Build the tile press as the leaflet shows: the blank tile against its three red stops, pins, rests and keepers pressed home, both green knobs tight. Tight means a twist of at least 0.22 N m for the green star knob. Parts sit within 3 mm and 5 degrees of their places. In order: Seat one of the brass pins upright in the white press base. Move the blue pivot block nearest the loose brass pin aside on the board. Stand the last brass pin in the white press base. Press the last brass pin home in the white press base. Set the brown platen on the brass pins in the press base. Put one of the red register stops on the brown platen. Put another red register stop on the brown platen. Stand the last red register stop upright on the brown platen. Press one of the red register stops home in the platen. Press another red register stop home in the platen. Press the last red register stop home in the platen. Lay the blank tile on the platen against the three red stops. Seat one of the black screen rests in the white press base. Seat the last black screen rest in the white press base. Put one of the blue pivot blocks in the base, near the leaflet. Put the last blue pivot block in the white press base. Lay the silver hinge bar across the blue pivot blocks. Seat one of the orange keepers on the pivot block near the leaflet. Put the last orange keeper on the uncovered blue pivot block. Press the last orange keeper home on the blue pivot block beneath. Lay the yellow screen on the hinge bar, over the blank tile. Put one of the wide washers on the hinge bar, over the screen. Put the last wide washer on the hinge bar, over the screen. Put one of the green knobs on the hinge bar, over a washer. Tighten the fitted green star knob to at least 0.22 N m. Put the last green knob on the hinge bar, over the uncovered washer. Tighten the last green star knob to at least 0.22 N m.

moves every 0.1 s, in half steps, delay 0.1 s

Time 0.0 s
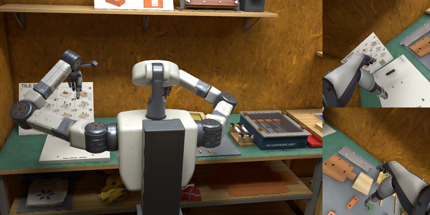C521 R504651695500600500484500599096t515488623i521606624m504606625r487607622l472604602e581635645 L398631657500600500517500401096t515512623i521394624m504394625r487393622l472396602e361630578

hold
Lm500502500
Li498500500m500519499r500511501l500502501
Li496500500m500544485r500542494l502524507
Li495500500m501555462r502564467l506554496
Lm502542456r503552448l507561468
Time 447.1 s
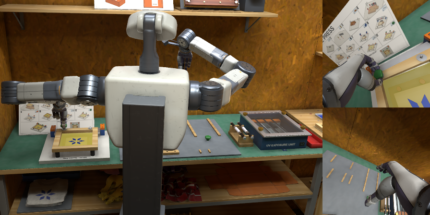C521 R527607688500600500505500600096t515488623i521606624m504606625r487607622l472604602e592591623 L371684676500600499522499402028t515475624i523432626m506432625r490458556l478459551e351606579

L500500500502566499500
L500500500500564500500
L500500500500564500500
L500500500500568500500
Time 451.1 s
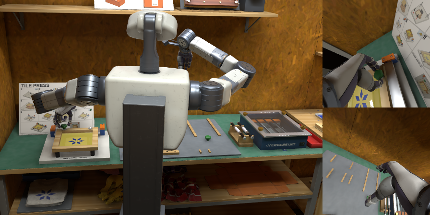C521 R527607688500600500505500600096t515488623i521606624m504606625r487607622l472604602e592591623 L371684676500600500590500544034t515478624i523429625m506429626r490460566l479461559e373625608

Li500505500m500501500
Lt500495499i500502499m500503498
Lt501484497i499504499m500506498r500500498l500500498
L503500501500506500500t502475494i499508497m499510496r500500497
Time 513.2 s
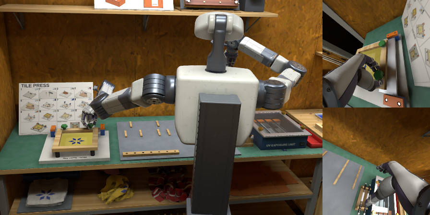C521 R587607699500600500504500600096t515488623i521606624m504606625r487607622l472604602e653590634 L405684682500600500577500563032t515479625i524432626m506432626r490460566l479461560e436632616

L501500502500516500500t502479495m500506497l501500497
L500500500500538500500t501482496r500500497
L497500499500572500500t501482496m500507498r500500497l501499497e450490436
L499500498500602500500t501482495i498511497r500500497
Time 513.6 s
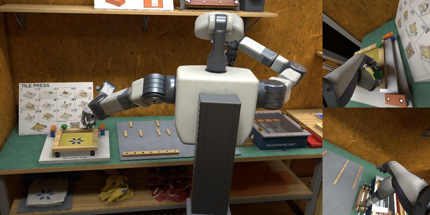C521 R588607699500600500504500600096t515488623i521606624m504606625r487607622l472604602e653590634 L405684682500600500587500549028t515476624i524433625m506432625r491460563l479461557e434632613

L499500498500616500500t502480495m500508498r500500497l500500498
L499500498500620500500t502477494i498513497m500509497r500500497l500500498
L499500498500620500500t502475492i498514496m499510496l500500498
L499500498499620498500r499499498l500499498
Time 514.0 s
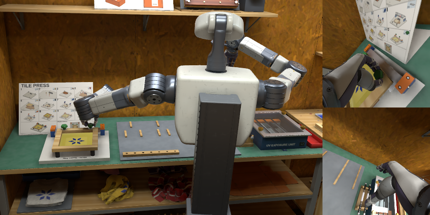C521 R587607699500600500504500600096t515488623i521606624m504606625r487607622l472604602e653590634 L405684682500600500597500476028t516476624i524433626m506432625r491460559l479461554e421626596

L499500498499622498500l500499498e456414433
L499500498501614497500t501476493r499499499
L499500498502596499500
L499500498502580499500r500499499l500499499
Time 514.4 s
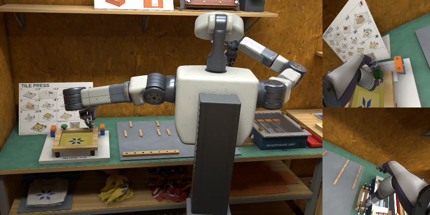C521 R587607699500600500504500600096t515488623i521606624m504606625r487607622l472604602e653590634 L406684682500600499553499415028t516475624i524432626m505432625r490460558l479459552e413612583

L499500498500570500500
L497500499500568500500
L497500499500566500500t501477493r500498499
L497500499502566499500
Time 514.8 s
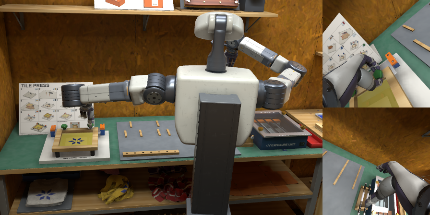C521 R587607699500600500504500600096t515488623i521606624m504606625r487607622l472604602e653590634 L406684682499600499508499400028t516475624i524432626m505432625r490459557l478459551e412608581

L497500499501566497500
L497500499499576498500
L496500500500586500500
L498500501502582499500t500488497i499508498m500505498
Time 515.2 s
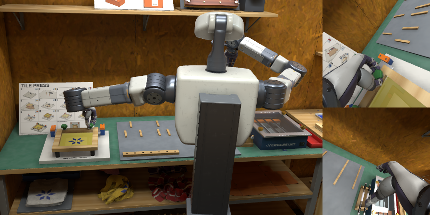C521 R588607699500600500504500600096t515488623i521606624m504606625r487607622l472604602e653590634 L406684682499600499462499408028t516475624i524432626m505432625r490457556l478459551e413613584

L498500501502564499500t500499500i500500501m500500501
L500500500499534498500t500502500i500498500m500498500
L500500500499502498500t500504500i500496500m500496500
L500502500498468501500t499506500i500492499m500493500r500501502l500501501
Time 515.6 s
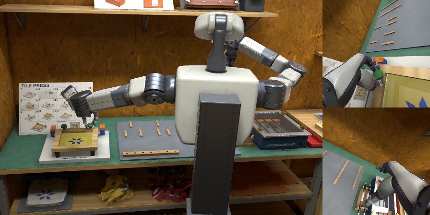C521 R587607699500600500504500600096t515488623i521606624m504606625r487607622l472604602e653590634 L405684682500600500432500427032t517478625i524431626m505430625r490457556l478459551e418621594

L499500498498434501500t499505500i499493499r500503503l501503503
L499500498498414501500t499503500i499496500m501497500r500502506l500502505
L502498499502418499500t499500500r500501504
L503500501502428499500i500501500l500500502
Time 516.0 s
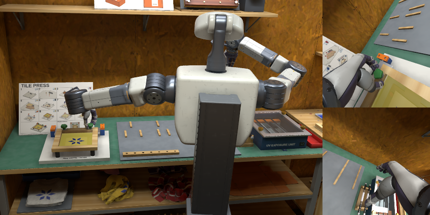C521 R587607699500600500504500600096t515488623i521606624m504606625r487607622l472604602e653590634 L405684681499600499469499405043t515483624i524424626m506425625r490460561l478461555e414616585

L503500501502434499500r500500502l500499503
L501500502500434500500r500500502
L501498502500434500500r500500502
L501498502502432499500r500500502l501500501
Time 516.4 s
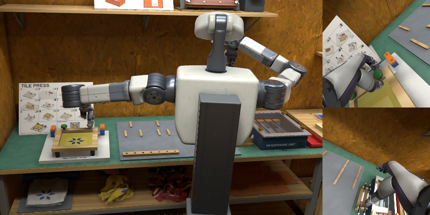C521 R587607699500600500504500600096t515488623i521606624m504606625r487607622l472604602e653590634 L405684682500600499512499401042t515482625i524425625m506425625r490460563l478460558e412608581

L498500501502432499500r500500502
L498500501500418500500r500500502
L498500501500400500500l500501501
L499500503501384502500
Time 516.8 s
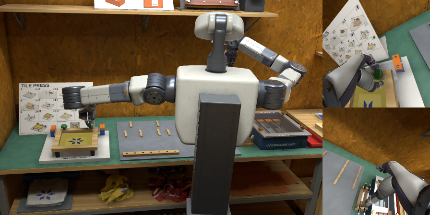C521 R587607699500600500504500600096t515488623i521606624m504606625r487607622l472604602e653590634 L406684681501600499558499418042t515482625i524425625m506425625r490460565l479460559e412610581

L499500503501378502500
L499500503498376501500
L500500500498378501500e562564592
L502500499497380499500
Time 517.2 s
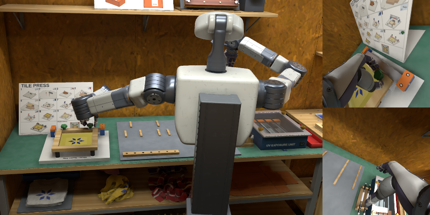C521 R587607699500600500504500600096t515488623i521606624m504606625r487607622l472604602e653590634 L405684682500600501599500485042t515482625i524425625m506425625r490460566l478461560e419625592

L502500499497380499500t500497500i500502500m500502500
L504502500497400499500t500495500i500505500m500505500
L506502499497430499500t500495500
L504502498498462501500t500495500i500505500m500505500
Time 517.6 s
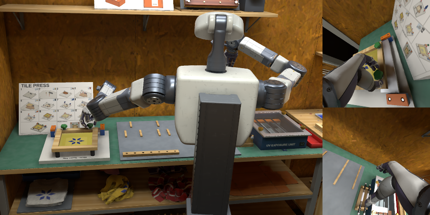C521 R587607699500600500504500600096t515488623i521606624m504606625r487607622l472604602e653590634 L405684682500600500584500554036t515479625i524428625m506428625r490460566l478461560e433632611

Lt500495500i500505500m500505500
L500500500500496500500t500495500i500501500m500499500
Lt501493498i500502499m500502499
Lt502484495i499506498m500506497r500500497l501499498
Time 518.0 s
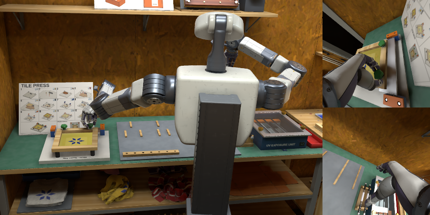C521 R587607699500600500504500600096t515488623i521606624m504606625r487607622l472604602e653590634 L405684682500600500578500563031t515477625i524430626m506430625r490460566l478461560e436632616

L500502500500504500500t502476492i498512497m499512496
L499500498500514500500r500500497l501499497
L499500498500534500500i498513497m499512496r500500497
L497500499500568500500r500500497l500500498e452490439
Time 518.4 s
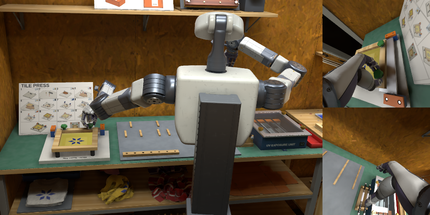C521 R587607699500600500504500600096t515488623i521606624m504606625r487607622l472604602e653590634 L406684682500600500581500558028t515474624i523431625m506431625r490460563l479460557e436632615

L497500499500598500500i499512497r500500497l500500498
L499500498500616500500
L499500498499622498500r500499497l500499498
L500500500499622498500
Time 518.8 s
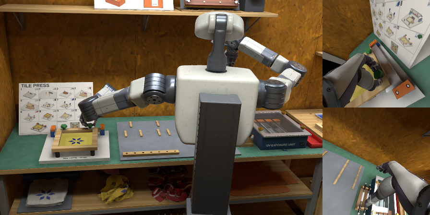C521 R588607699500600500504500600096t515488623i521606624m504606625r487607622l472604602e653590634 L405684682499600500600501498028t516475624i524431625m505431625r490460560l479460555e425629601

L500500500500620500500
L502500499502620499500m500510497r499499498l500499498
L502500499501616497500e466418448
L502500499501600497500
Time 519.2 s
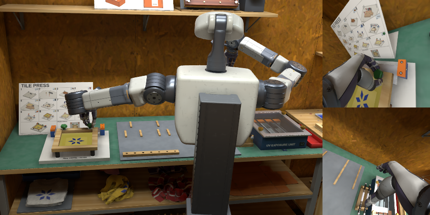C521 R587607699500600500504500600096t515488623i521606624m504606625r487607622l472604602e653590634 L405684682500600499568500427028t516474624i524431625m505431625r490458557l478459552e415617585

L500500500502580499500t501478493r500499499l500500499
L500500500502572499500
L500500500500568500500
L498500501500566500500
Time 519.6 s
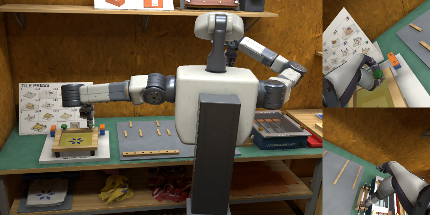C521 R587607699500600500504500600096t515488623i521606624m504606625r487607622l472604602e653590634 L405684682500600499520500402028t515474624i524431625m505431625r490458556l478458551e412608580

L498500501500566500500
L498500501500568500500
L499500503500576500500
L499500503500584500500
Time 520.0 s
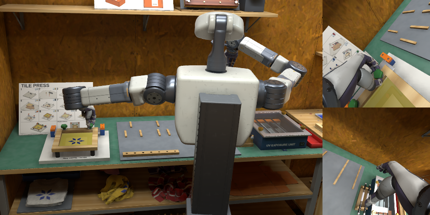C521 R588607699500600500504500600096t515488623i521606624m504606625r487607622l472604602e653590634 L405684682499600499476499403028t516474624i524431625m505431625r490457556l478458551e413611582

L501500502502582499500t500487497i499507498m500506498
L501500502502568499500t500499500i500501500m500501500
L503500501500540500500t500502500i500498500m500498500
L502500499498508501500t500503500i500496500m500496500
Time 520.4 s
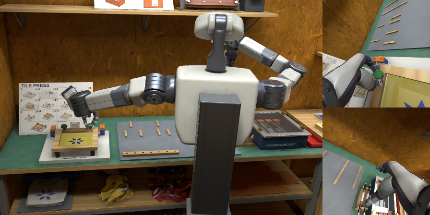C521 R587607699500600500504500600096t515488623i521606624m504606625r487607622l472604602e653590634 L405684682500600501434501425030t516476624i524431625m505431625r490457556l478458551e418620592

L499502498498472501500t499505500i500494500m500493500r500501502l500501501
L497500499498436501500t499505500m500495500r500501504l501502503
L499500498498416501500t499503500m501497500l501502506
L502498499500416500500r500501506l500500504
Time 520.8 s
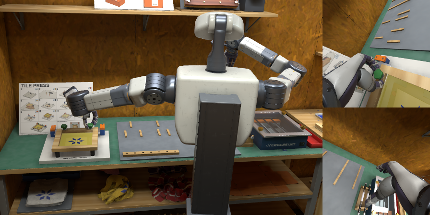C521 R587607699500600500504500600096t515488623i521606624m504606625r487607622l472604602e653590634 L405684682500600499453499412041t516482624i524425625m506425625r490459559l478460553e416619589

L503500501502426499500l500500503
L501500502502434499500r500501505l500500502
L501500502502436499500r500500502
L500500500500434500500r500500502l501500502
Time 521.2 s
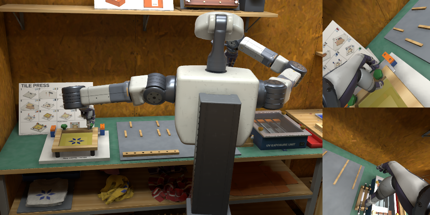C521 R588607699500600500504500600096t515488623i521606624m504606625r487607622l472604602e653590634 L405684682500600499500499400042t515482624i524425625m506425625r490460565l478460557e412610581

L502498499500432500500
L500498500500432500500
L499498503501420502500l500501501
L497500504501402502500
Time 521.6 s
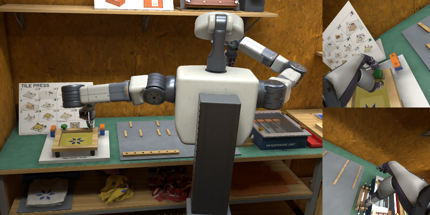C521 R587607699500600500504500600096t515488623i521606624m504606625r487607622l472604602e653590634 L406684681500600499543499410042t515482624i524425625m506425625r490460566l479460559e412609581

L499500503501386502500
L499500503500380500500
L500500500500376500500
L500502500500378500500
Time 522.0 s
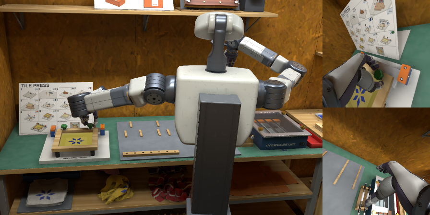C521 R587607699500600500504500600096t515488623i521606624m504606625r487607622l472604602e653590634 L405684682500600500593500463042t515482624i524425625m506425625r490460566l478461560e417620588

L502502499498378501500
L502502499497380499500t500499500i500501500m500501500e575534607
L504500500497398499500t500495500i500505500m500504500
L504500500497426499500
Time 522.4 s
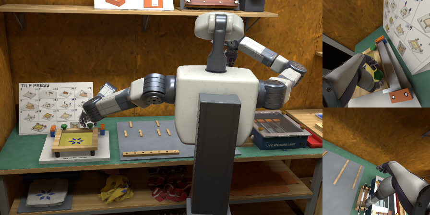C521 R587607699500600500504500600096t515488623i521606624m504606625r487607622l472604602e653590634 L405684682500600501591500541041t515482624i524425625m506425625r490460566l478461560e429632606

L504502498497458499500t500495500i500505500m500504500
Lt500496500i500505500m500504500
Lt500496500i499500500m500504500
L500500500500500500500t500501500i500499500m500505500
